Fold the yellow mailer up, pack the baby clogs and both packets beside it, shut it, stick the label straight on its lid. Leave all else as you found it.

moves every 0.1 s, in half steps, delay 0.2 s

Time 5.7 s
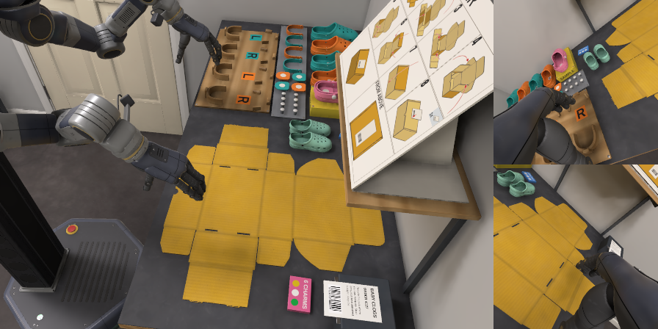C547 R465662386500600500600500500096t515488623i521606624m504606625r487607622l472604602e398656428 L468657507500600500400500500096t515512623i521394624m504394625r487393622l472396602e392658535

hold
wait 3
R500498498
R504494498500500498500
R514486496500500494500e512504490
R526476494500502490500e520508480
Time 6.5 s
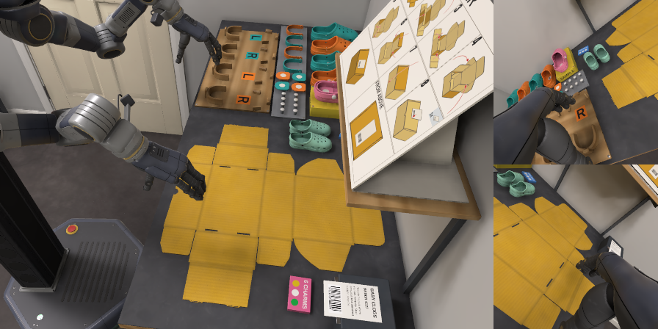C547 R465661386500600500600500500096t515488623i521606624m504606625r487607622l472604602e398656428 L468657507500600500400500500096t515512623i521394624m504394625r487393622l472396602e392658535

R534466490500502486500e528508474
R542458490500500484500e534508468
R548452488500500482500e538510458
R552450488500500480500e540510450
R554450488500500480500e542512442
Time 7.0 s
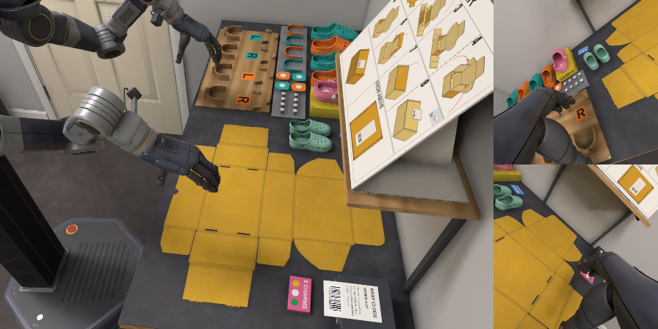C547 R475653385511599499599489499096t515488623i521606624m504606625r487607622l472604602e404658423 L468657507500600500400500500096t515512623i521394624m504394625r487393622l472396602e392659535

R554452488498498482500e544514434
R552458488496498486500e542514424
R548470488496498490500e536514418
R544484486496498494500e528514412
R538500484498496498500e522514408
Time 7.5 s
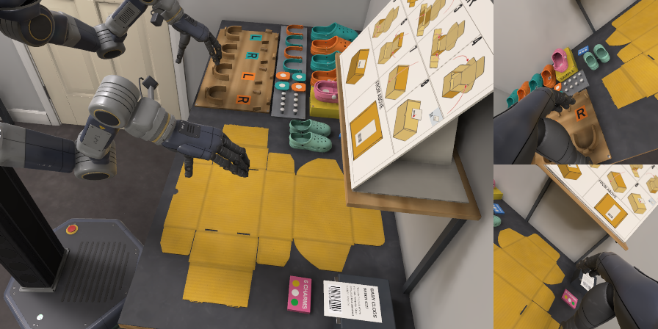C547 R491640382526597497597474501096t515488623i521606624m504606625r487607622l472604602e416661406 L468657507500600500400500500096t515512623i521394624m504394625r487393622l472396602e392659535

R534518482498498504500e516514408
R528536478498500510500e508514408
R520550472500500514500e500512408
R512562466502502516500e492510412
R506572462504506520500e486510418
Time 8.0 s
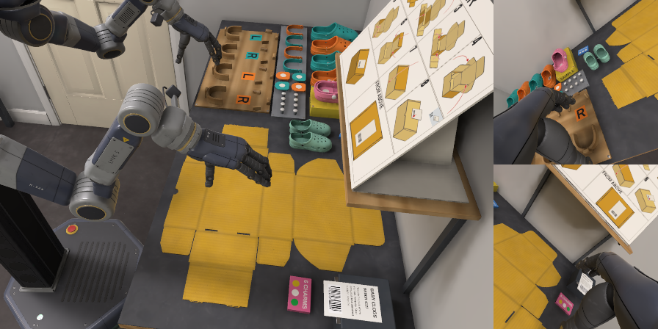C547 R500645377522597494598478503096t515488623i521606624m504606625r487607622l472604602e422664382 L468657507500600500400500500096t515512623i521394624m504394625r487393622l472396602e392659535

R498578460504508522500e482508424
R492578460504510522500e480506432
R486574460506510522500e478504442
R482568462506510520500e478504450
R480560466506510518500e480504458
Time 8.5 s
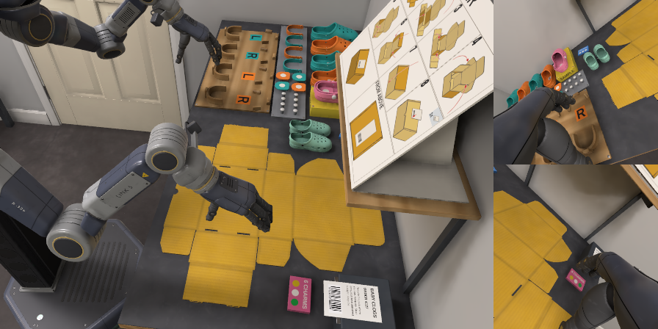C547 R500666367501600496600498496096t515488623i521606624m504606625r487607622l472604602e418667360 L468657507500600500400500500096t515512623i521394624m504394625r487393622l472396602e392659535

R482550472504508514500e484502468
R484536478504506510500e488500478
R488522486502504508500e492500486
R494510494e498498494
hold
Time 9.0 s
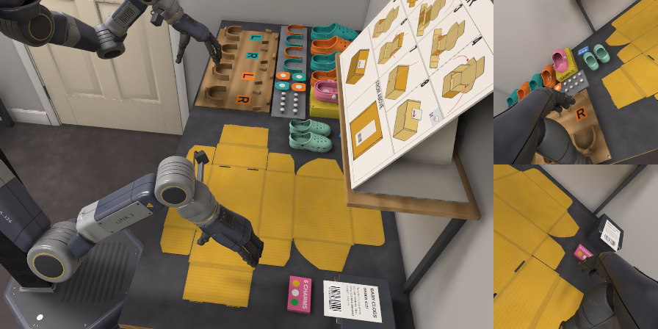C547 R495680360487599501598513488096t515488623i521606624m504606625r487607622l472604602e412668349 L468657507500600500400500500096t515512623i521394624m504394625r487393622l472396602e392658535

hold
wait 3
R496498500
hold
hold
hold
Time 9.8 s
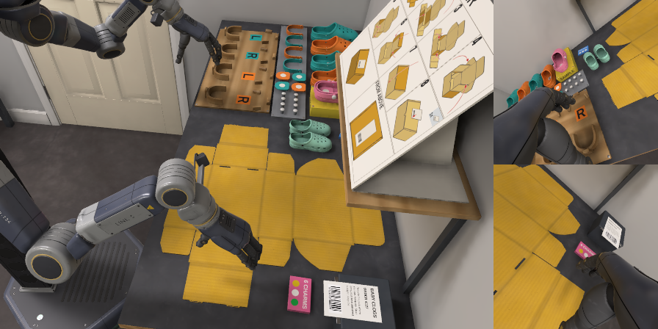C547 R495680360486599501598514488096t515488623i521606624m504606625r487607622l472604602e412668349 L468657507500600500400500500096t515512623i521394624m504394625r487393622l472396602e392658535

L500498500
L508498498
L520498496500500498500e520502488
L536496492498500496500e532504480
L552498486e542504472
L562500480498500496500e552502462
L570504472e556504454
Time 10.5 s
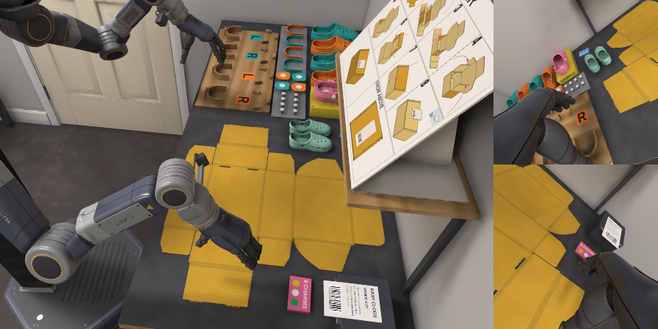C547 R495680360486599501598514488096t515488623i521606624m504606625r487607622l472604602e412668349 L473657506501600499400501500096t515512623i521394624m504394625r487393622l472396602e396659533

L574512464498500500500e560504444
L574518454498502502500e560504436
L570528446498504504500e554506428
L564538436500504506500e548506424
L554546428502506508500e542506422
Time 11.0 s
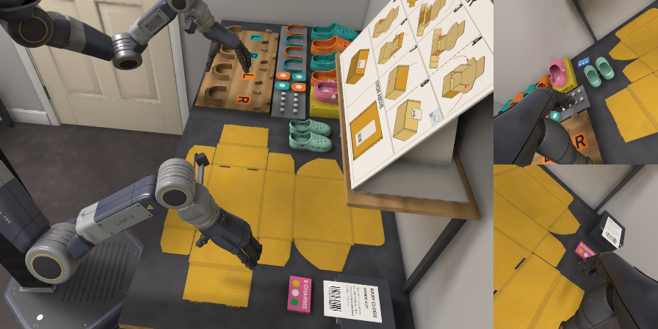C547 R495680360486599501598514488096t515488623i521606624m504606625r487607622l472604602e412668349 L493659498501600497400501501096t515512623i521394624m504394625r487393622l472396602e411659520

L544550426504508508500e534508424
L532552426504508510500e526506428
R498496500 L520550432504508510500e518504436
L512544440504508508500e510504446
L506534452502506506500e508502458
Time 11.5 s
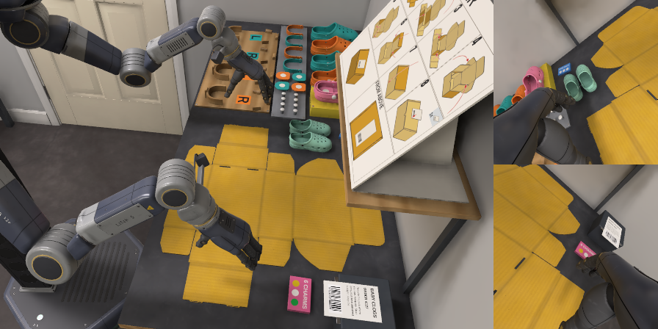C547 R495681359486599501598514488096t515488623i521606624m504606625r487607622l472604602e412668349 L507672479492600499401492507096t515512623i521394624m504394625r487393622l472396602e422661499

L500522468502504504500e504500472
L498510486e502500486
hold
hold
hold
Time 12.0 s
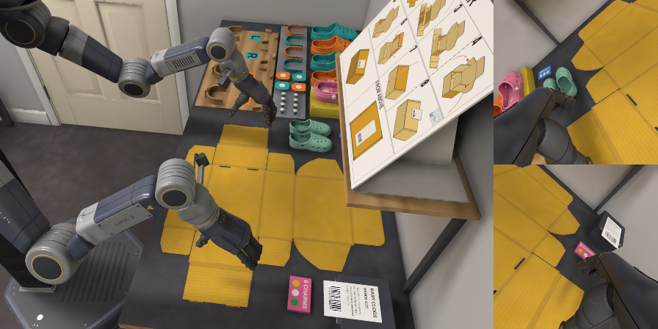C547 R495680359486599501598514488096t515488623i521606624m504606625r487607622l472604602e412667349 L508680468486599502402486512096t515512623i521394624m504394625r487393622l472396602e423661489

hold
hold
L496496502
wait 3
R504512500t500505501i500495501m500495500r500495500l500497502 L504512500t500496501i500505501m500505500r500505500l500503502
R512528500502500500500 L512528498
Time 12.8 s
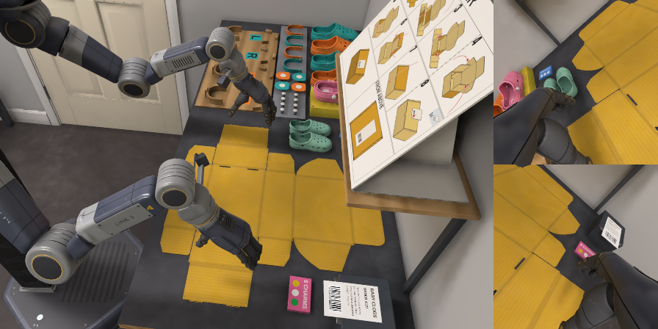C547 R495680359486599501598514488096t515488623i521606624m504606625r487607622l472604602e412667349 L508680468486599502402486512096t515512623i521394624m504394625r487393622l472396602e423662490

R522548498t500505501i500495501m500495500r500495500l500497502 L524548496t500496501i500505501m500505500r500505500l500503502
R530560496t500504501m500499500r500497500l500498501 L530560496t500495501m500501500r500503500l500502501
R526552498t500509502i500496501m500499500l500498501 L526552498t500490502i500504501m500501500l500502501
R516534500t500501500i500499500m500498500 L518536500t500497501i500501500
R506516500500502498500t500498499 L506516500t500495501i500503500m500502500
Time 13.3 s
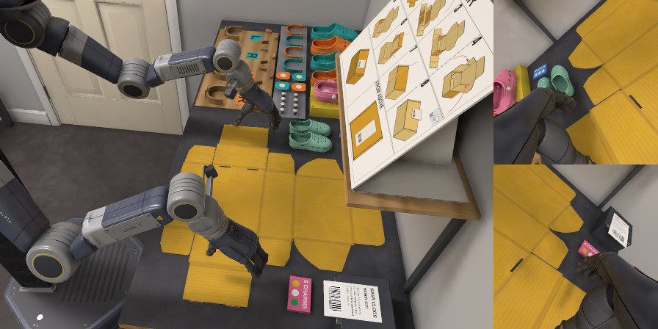C547 R500690359486599502598515488091t515494624i521600626m504601625r488601622l472601604e411669350 L513690467486599502402486512092t515507624i521400626m504399625r488399622l472399604e424662488

Ri500502499m500499500 Lt500494501i500503501m500503501
Li500503501
Lt500506498i500497499m500499500
R498500500 L498502500m500499499
R498512500 L498512500
